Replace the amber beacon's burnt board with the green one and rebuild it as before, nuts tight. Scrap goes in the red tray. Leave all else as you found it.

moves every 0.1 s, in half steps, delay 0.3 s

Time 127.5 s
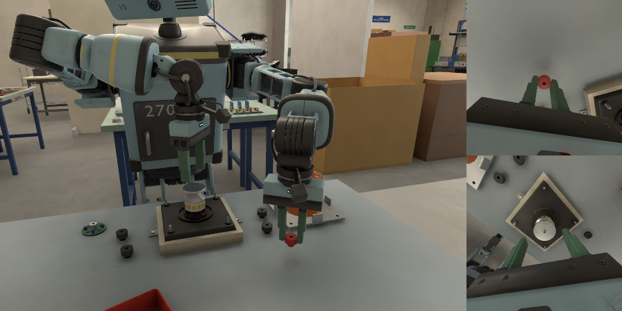C518 R476562413500600500471500404071e401491418 L530589387500600500405500532025e549525460

hold
R500500500
hold
hold
R500516500500498500500 L498500499500500500512
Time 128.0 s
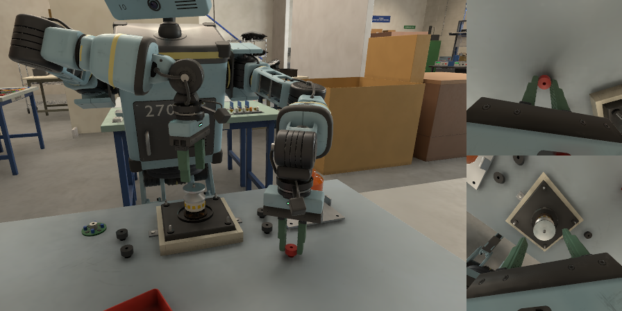C518 R476562413500600500471500404071e400491418 L530594386501600500406501533025e548528460

R503534499500496500500
R502554501
R500560500e510528495 L502498501
R499554502e508522496 L502490501
R500534500 L500478500
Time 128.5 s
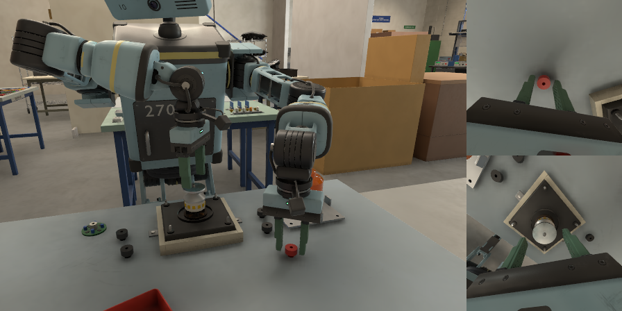C518 R476567413500600500472501404071e401493417 L530594386501600500406501533037e548528460

R500518500 L498460499
R500504500500500500460 L498448499
R500500500500500500460 L500454500
R500500500500500500460 L500472500
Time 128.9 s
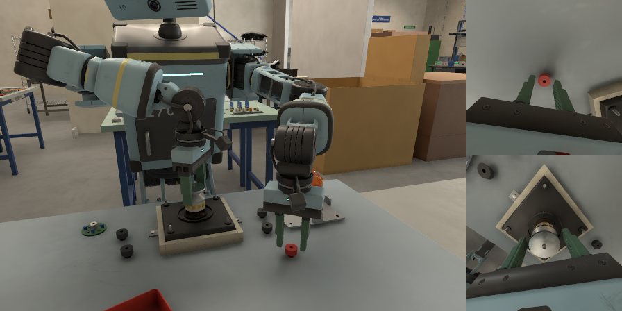C518 R476576413500600500472500404071e402498416 L530590386501600500406501533037e549528460

R500500500500500500460 L502488501
R500500500500500500490
R500500500500500500490
R500500500500500500490
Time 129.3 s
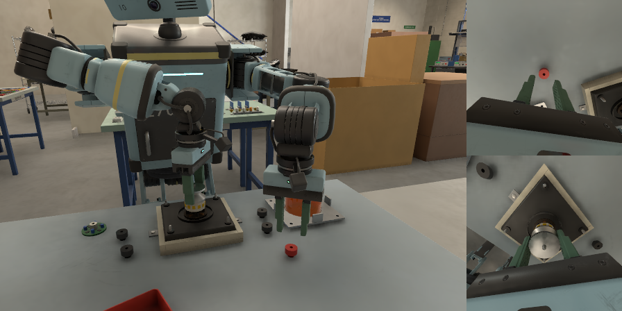C518 R476577413500600500472500404050e403499416 L530583386501600500406501533037e550523460

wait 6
L498502499
hold
hold
hold
R500482500 L500482500
R500460500 L494462504500502500531
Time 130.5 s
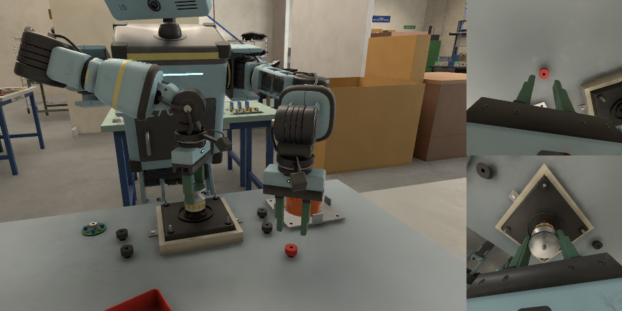C518 R476577413500600500472500404050e402499416 L530582386500600500406500533037e550523460

R498430499 L471446516500506500500
R494418498e486452510 L445446532502512501500
R479432487e472460507 L419456545502518501500
R458466475500500500500e456484500 L404472554500520500500
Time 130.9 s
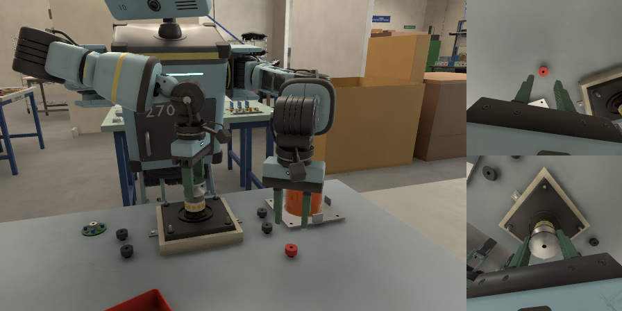C518 R476571413500600500472500404050e402497417 L529577387500600500406501534048e551521460

R433510462e435510493 L396484558502522501500
R413536452e424516493 L394480557502522501500
R405550449 L394478557502522501500
R405552449 L399482556502522501500
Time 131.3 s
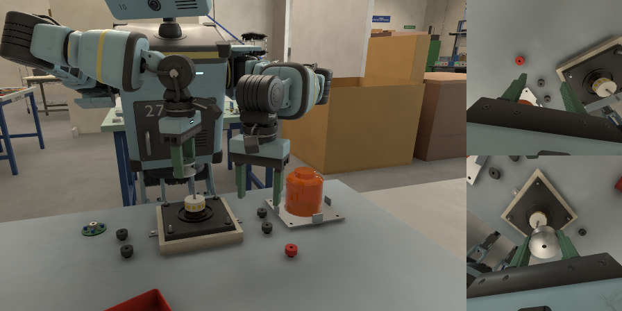C518 R470560410501600500472500404049e396490417 L511569397500600500411501546068e552518461

R405552449 L404482552500522500500
R406552447e432526507 L414486547500518500500
R406552447497500501500e437524510 L443500531502512501500
R408552448e441526512 L471512516501506503500
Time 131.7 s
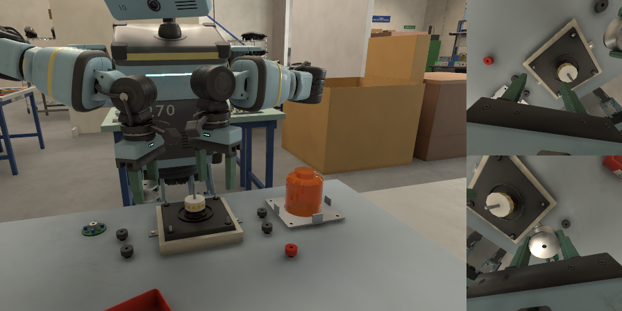C518 R452569400500600501472501404049e379495416 L491565407500600500419500559068e547517458

R415554452 L489510507
R429556461
R457556477 L500500500500500500500
R482558492
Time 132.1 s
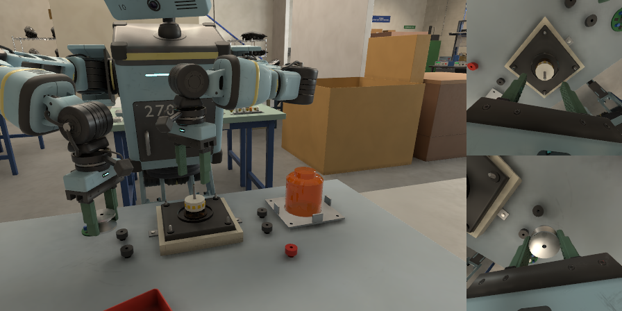C518 R429582387500600500472500404049e365501418 L477565414500600500426500567068e541516455

R497546497
R503528499
R502512501
hold
